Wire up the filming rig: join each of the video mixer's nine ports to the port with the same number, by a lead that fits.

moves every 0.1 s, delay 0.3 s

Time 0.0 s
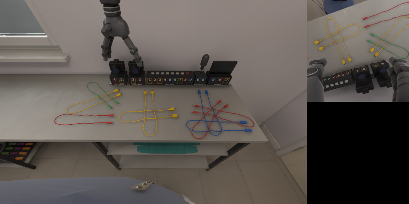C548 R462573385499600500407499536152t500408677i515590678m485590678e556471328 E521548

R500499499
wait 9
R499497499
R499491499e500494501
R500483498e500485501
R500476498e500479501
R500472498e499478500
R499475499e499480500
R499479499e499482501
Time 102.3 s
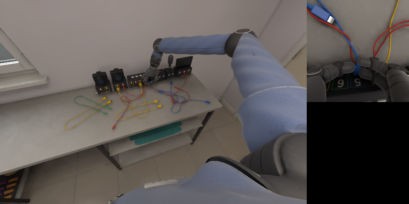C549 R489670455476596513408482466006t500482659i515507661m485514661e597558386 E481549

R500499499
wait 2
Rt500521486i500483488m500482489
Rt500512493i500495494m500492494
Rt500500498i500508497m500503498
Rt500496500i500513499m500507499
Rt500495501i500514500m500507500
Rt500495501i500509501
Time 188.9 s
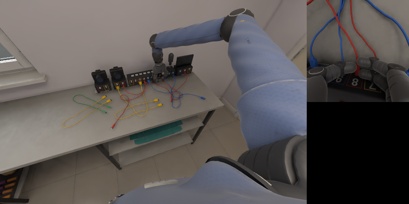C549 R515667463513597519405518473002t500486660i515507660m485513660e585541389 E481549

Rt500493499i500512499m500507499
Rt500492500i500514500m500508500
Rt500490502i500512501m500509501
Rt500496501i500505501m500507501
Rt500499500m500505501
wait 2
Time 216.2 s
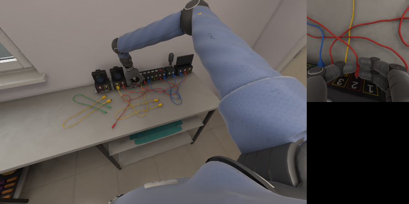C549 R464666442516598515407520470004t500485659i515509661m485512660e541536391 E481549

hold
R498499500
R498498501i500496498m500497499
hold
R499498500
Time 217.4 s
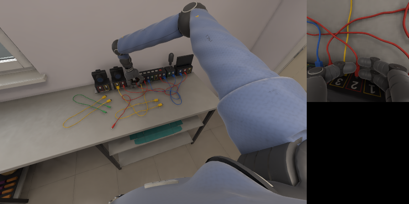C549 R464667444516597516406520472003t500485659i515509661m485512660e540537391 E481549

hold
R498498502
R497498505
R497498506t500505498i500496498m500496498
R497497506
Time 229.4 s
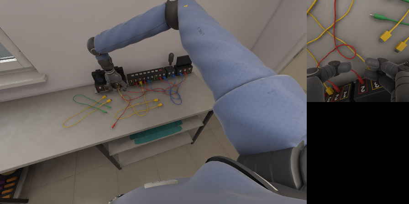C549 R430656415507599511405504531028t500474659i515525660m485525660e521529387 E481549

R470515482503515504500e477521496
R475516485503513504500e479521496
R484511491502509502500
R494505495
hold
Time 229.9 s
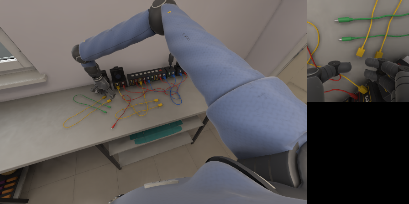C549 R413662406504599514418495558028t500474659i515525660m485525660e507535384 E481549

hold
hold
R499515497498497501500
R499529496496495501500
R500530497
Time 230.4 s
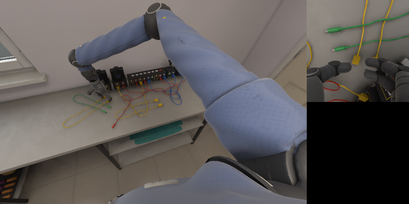C549 R410664404504599515422494562028t500474659i515525660m485525660e506536384 E481549

R499518498
R499508497
R500501498
R500499499500500500500
hold
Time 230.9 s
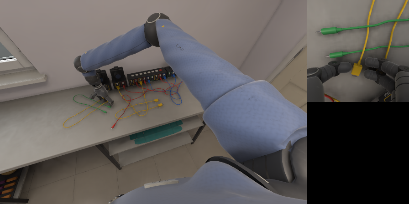C549 R410676403502599511419495559028t500474659i515525660m485525660e506545384 E481549

Rt500503500i500496500m500496500
Rt500504500m500495500
Rt500504500i500495500m500495500
Rt500503500i500496501m500495500
Rt500503500i500496501m500495500
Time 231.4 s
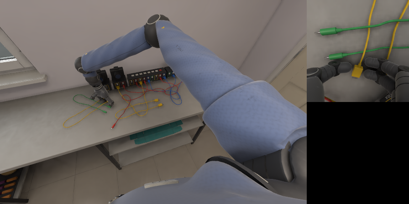C549 R410676403502599511419495559025t500476659i515523660m485523660e506545384 E481549

Rt500503500i500496500m500495500
Rt500499500i500495500m500499500
Ri500495500
Ri500495500m500501499
Ri500495500
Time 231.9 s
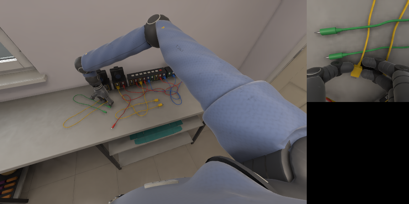C549 R410676403502599511419495559016t500479659i515517660m485517661e506545384 E481549

Ri500495500
Ri500495500
Ri500495500
Ri500495500
Ri500495500
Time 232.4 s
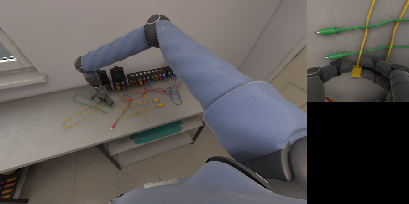C549 R410676403502599511419495559015t500478659i515511660m485518660e506545384 E481549

Ri500495500
Ri500494499
Rt500505498i500498498m500498499
Rt500508496i500497497m500495498
Rt500511495i500495496m500493497
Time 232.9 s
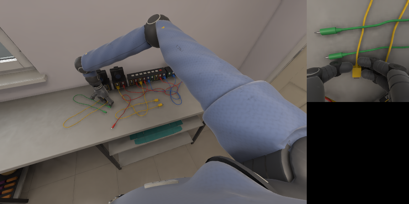C549 R410676403502599511419495559013t500477659i515506661m485519660e506545384 E481549

Rt500507497i500496498m500495498
R500496499t500506498
R500493499
R499491499e498495499
R499491498e499493499
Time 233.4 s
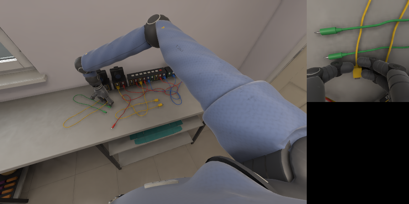C549 R410676403502599511419495559011t500479658i515507660m485519660e506545384 E481549

R499493498e498498499
hold
hold
hold
hold
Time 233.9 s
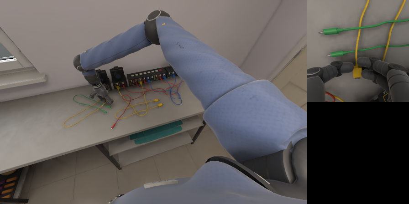C549 R410672403502599511419495559011t500479659i515507660m485519660e506542384 E481549

R500496499
R500491499500499500500
R504481500500497500500
R509472503500494500500
R519466507500489499500e520475504
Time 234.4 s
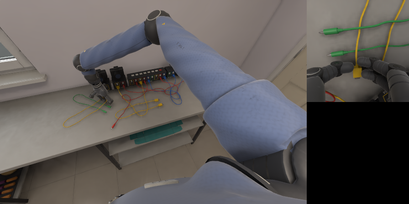C549 R410672403502599511419495559011t500479659i515507660m485519660e506541384 E481549

R528468510499484498500e525471504
R536478514499482498500t500507497e531476505
R542492515500481498500i500495497m500494498
R545498517500481498500t500508497i500494497m500493498
R545499517500481498500t500508496m500493497
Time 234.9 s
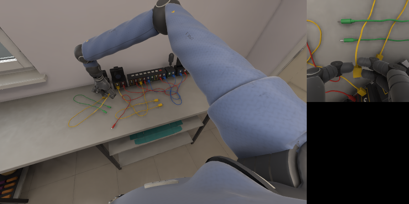C549 R419658407501599511409496542011t500479659i515507660m485519660e519528387 E481549

R545500516500482498500t500509496e536491504
R545500516500482498500i500493497m500492497e534489502
R544500517500481498500
R542502519501481498500
R528505526501483498500
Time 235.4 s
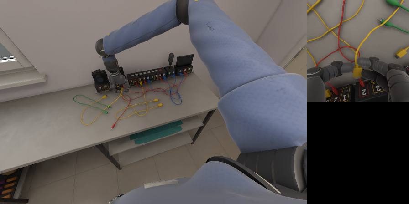C549 R443657416500599512400499508011t500480659i515507660m485519660e540522389 E481549

R513510532501485498500
R499514531500491499500e489511502
R492513528
R493509519501499500500
R496506510
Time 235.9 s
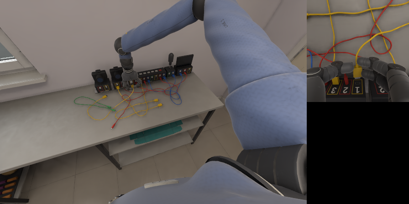C549 R458661430499599513403502477010t500480659i515507661m485519661e548522390 E481549

R499502503t500508496m500493497
Rt500507497i500495497m500494497
R499498499
hold
hold
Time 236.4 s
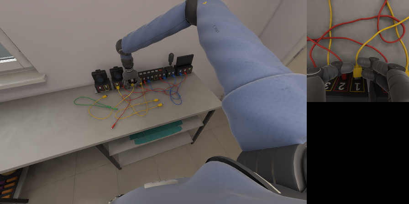C549 R456666438498599513403502475011t500480659i515507661m485519661e545526390 E481549

R498500501
R497501503500501500500
R497503504
R498503504
R499502502
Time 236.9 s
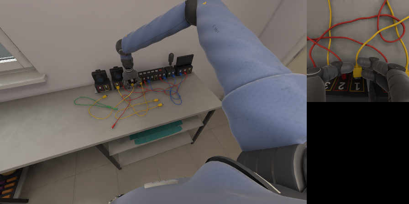C549 R455666439498599514403502475011t500480659i515507661m485519661e544526390 E481549

R499500502i500494497m500493498
R499499503t500508496i500493496m500493497
R498499504t500509496m500492497
hold
R499498504
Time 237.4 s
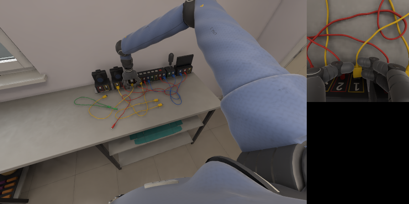C549 R455668440498599514403502476011t500480659i515507661m485519661e543528391 E481549

R499498504
hold
hold
R500498501
R501498499
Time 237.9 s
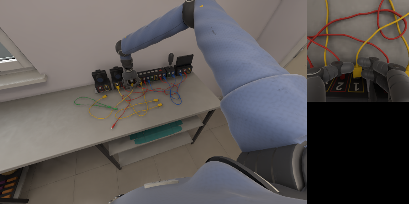C549 R454668441498599514403502476010t500480659i515507661m485519661e542528391 E481549

R501496497
R501494495
Rt500507497m500493497
R500497496t500506497i500494497m500494497
hold
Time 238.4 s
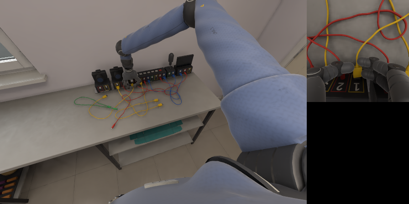C549 R455667439498599514403502476010t500480659i515507661m485519661e544527390 E481549

hold
R500498501495498504500
R501498502492497506500
R502500503494498505500t500507497m500493497
R499503502e498506501
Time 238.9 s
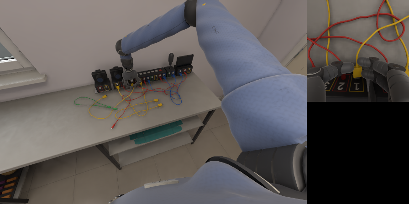C549 R455666439498599513403501476010t500480659i515507661m485519661e546527390 E481549

R497502502
hold
R499499502t500508497i500493496
R499499503t500508496m500492496
Rt500509496i500492495
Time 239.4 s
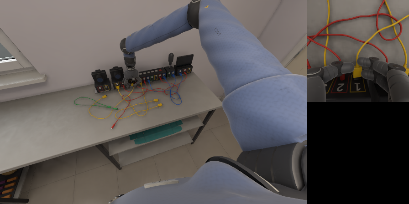C549 R455667440492600506404494474010t500480659i515507661m485519661e548529391 E481549

hold
hold
Rt500514493i500488493m500488494
Rt500520488i500483489m500482491
R499500503t500522486i500481487m500481489
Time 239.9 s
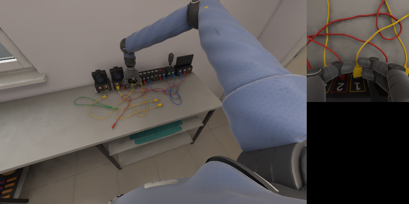C549 R455667441492600506404494474010t500481659i515507661m485518661e547529391 E481549

hold
Rt500522486i500482488m500481490
R499500504
R498500506
R497499509
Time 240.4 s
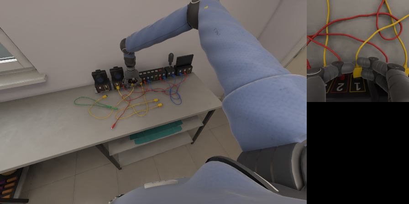C549 R455667441492600506404494474008t500481658i515506660m485518660e547529391 E481549

R496499512
R495499514e495513502
Re498514502
R496499513501501500500e498513502
R497499511
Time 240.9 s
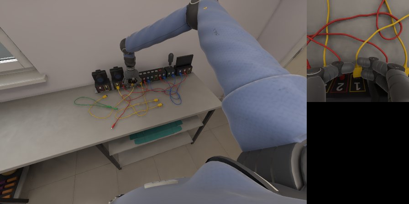C549 R454667442492600505404494473008t500481658i515506660m485517660e547531393 E481549

R497499509
R498499507
R498500505
hold
hold
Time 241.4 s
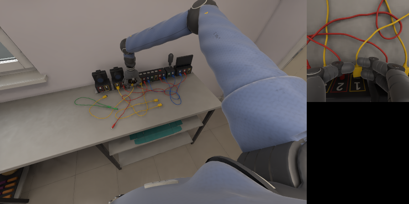C549 R454668442492599506404493474008t500481659i515506660m485517660e549534393 E481549

R498499506
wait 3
R498499507
hold
R497499509
R496499511
R495499513
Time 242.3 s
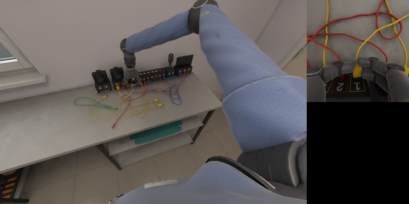C549 R454668442492599506404493474008t500481659i515506660m485517660e549534393 E481549

R494498515
R493498515
R493498514
R495498511
R497499508
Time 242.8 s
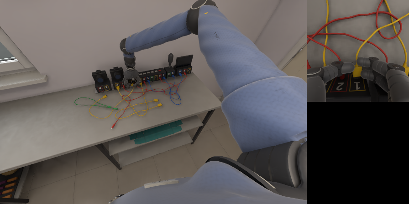C549 R454668443492599506404493474009t500481659i515506660m485517659e548535394 E481549

R499499506
R500499504
hold
hold
R501499500
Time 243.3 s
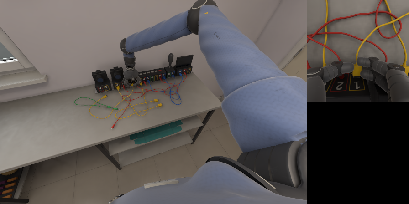C549 R454668442492599506404493474009t500480659i515506660m485517660e549534393 E481549

R502499496t500519489i500486492m500486493
R503497492t500516491i500488493m500488494
R504493487t500513493i500488494m500489495
R507491478500501500500t500512494i500489493e511493499
R510491471501503500500t500511495i500489494m500490495
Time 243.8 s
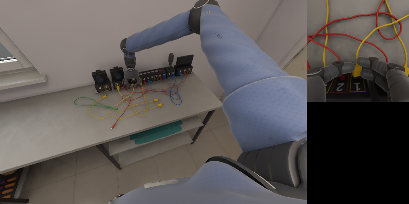C549 R455668440492599506404494474007t500482658i515507661m485517661e551534391 E481549

R513493464502506499500t500510495m500491495
R515496460502508499500i500490494
R515498455502509499500e517499499
R516499452502510499500e515496498
R517498451502510499500
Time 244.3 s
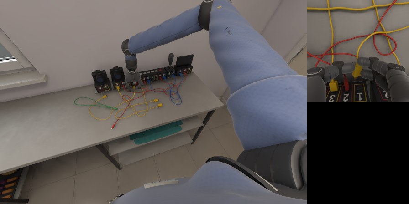C549 R461664424493599510402495482007t500482659i515507662m485517661e561530391 E481549

R517500454501508498500t500509496m500492496
R513510467500504499500
R508521482e501513502
R504524497e498517503
R500519508e497514502
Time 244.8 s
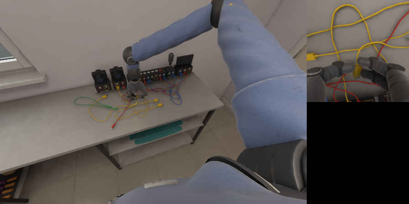C549 R470665402496599514400496496008t500482659i515507662m485517661e568529391 E481549

R499514511e498513502
R500508509
R500505509t500508497i500492496m500493497
R500506507t500507498i500493497m500495498
R500506506t500506498i500495498m500496498
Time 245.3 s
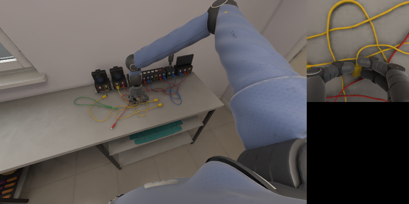C549 R471675404496599513400496496008t500481659i515507661m485517661e567535391 E481549

hold
hold
hold
R500504500501501499500t500509496i500495498m500495499
Rt500507497i500499499m500497500
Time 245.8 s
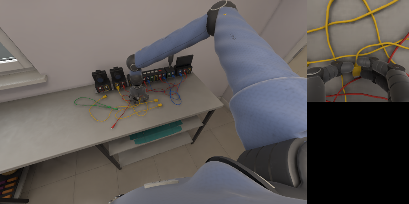C549 R471676407496599513400496496010t500479660i515506660m485516659e567536392 E481549

Rt500504497i500507500m500500501
Rt500501499i500512501m500502501
Rt500501499i500513501m500502501
Rt500501499m500502502
Rm500502501
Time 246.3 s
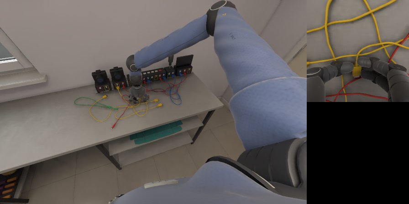C549 R471676407496599514400497497014t500479659i515513660m485518659e567536392 E481549

hold
Ri500504502
hold
Ri500505503m500499500
hold
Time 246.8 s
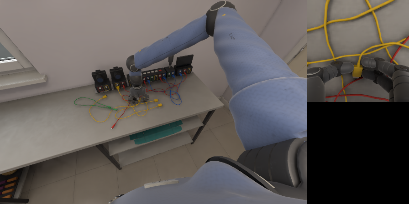C549 R471677406497599514400497497017t500479658i515517659m485520660e567536391 E481549

hold
hold
R499498498i500505503
R499497498i500505504m500498500
Rm500498499
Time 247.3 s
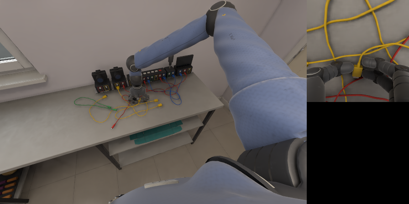C549 R471677406497599514400497497017t500479658i515518659m485520661e567536391 E481549

hold
R499499499
hold
hold
R499498499t500501500i500502501
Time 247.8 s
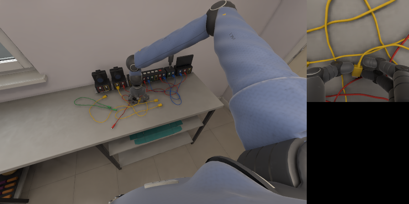C549 R471676406497599514400497497018t500479658i515520661m485519660e567536391 E481549

R499497499
Ri500501501
Ri500498499
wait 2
R499499499500507500500t500498500i500500499m500502499
R499500499500514500500
R498501499500518501500t500498500m500502500e495507501
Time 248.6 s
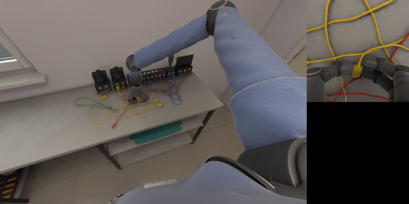C549 R471676406497599514400497497018t500480659i515520661m485519660e567536391 E481549

R498501498500517501500i500501500
R499500498501510500500
R499499499
hold
hold
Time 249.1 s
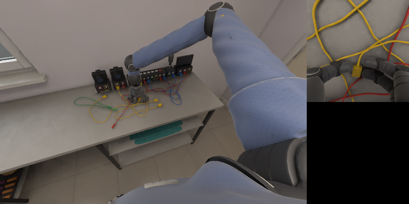C549 R470676406499599514403496522021t500478659i515520660m485521660e565537392 E481549

hold
R501499499500504500500i500502501
R502499500500508500500
R503499501499511500500
R503499502499514499500
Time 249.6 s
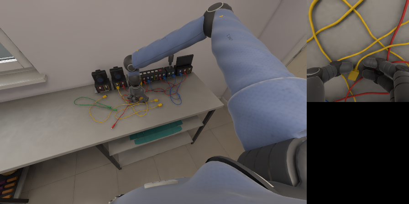C549 R470676406500599515403496524021t500478659i515520660m485521660e565538392 E481549

R503499504500515499500
R501499504500513500500
R501500503500508500500e498501500
R501500502
R501499501
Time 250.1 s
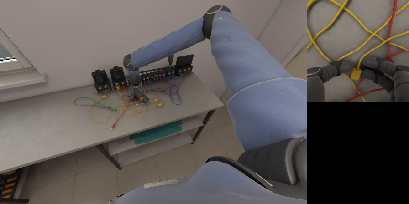C549 R472676408503599513411497545021t500477659i515521660m485521660e565540392 E481549

hold
hold
hold
R500499500501503500500t500505500i500496501m500495500
R500499500501504500500
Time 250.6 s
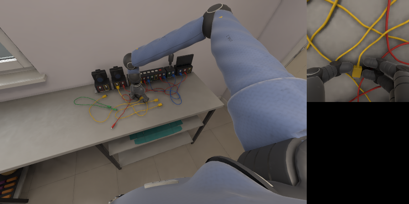C549 R473675409503599512413497550021t500477659i515521660m485521660e564538392 E481549

R500499500500503499500t500505500i500495500
Rt500499500i500495500m500501500
R499497499i500495500
R500493499i500495500
R500490499i500495500
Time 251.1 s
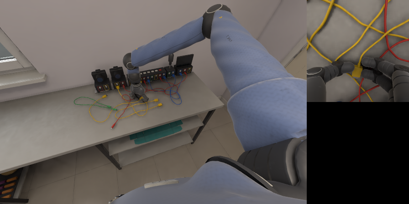C549 R473675410505599512415497553014t500481659i515516660m485519661e564539392 E481549

R499490499i500495500
R499493498i500495500
Ri500495500
Ri500495500
Ri500495500
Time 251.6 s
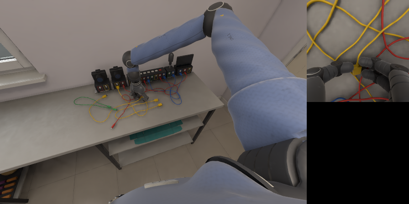C549 R473672410504599513415497553013t500479659i515510660m485520660e564537392 E481549

Rt500504499i500499499m500497499
Rt500505500i500497500m500496500
Rt500506500i500502500m500495500
Rt500505500m500495500
Rt500505500m500495500
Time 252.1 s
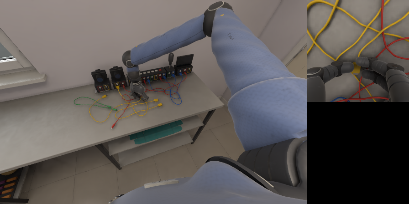C549 R473672409505599512415497553006t500482659i515504660m485518660e564537392 E481549

Rt500493500i500516500m500506500
Rt500490500i500516500m500509500
hold
hold
hold
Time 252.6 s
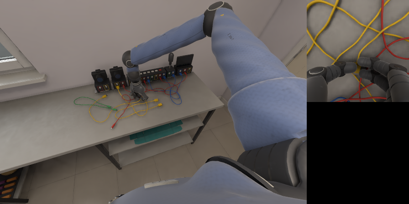C549 R473672409505599512415497553013t500481659i515516660m485518660e564537392 E481549

Ri500501500
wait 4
R501502500500505501500
R502505500500509502500
R501507500499507501500
R500505499500503500500
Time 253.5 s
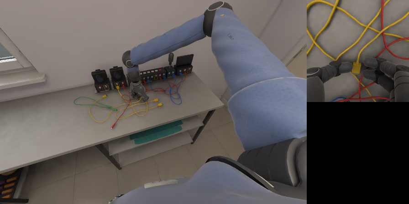C549 R473672410505599512416497554023t500477659i515522660m485522660e565537392 E481549

R499503498500501500500
hold
hold
Rt500505500i500496500m500496500
Ri500495500m500495500
